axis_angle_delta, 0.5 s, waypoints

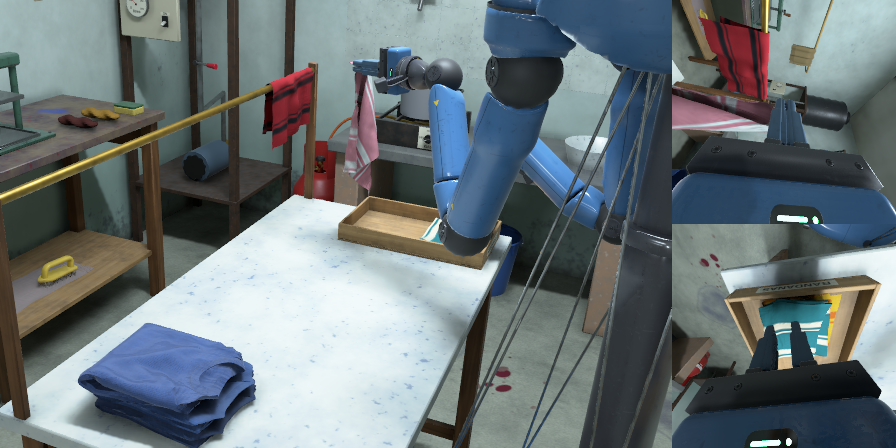R 371 -206 94, 18 -5 -98, -40 91 -12, 22. L 584 26 437, 100 0 -7, 7 0 100, 2. Base. Camera -500 1269 759, 62 -68 -39, -72 -69 5

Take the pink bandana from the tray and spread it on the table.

left position: 0.0 0.0 0.0; rotation: 0.03 -1.00 -0.03 0.1; gripper: 0.0
base: 0.0 0.2 2.4
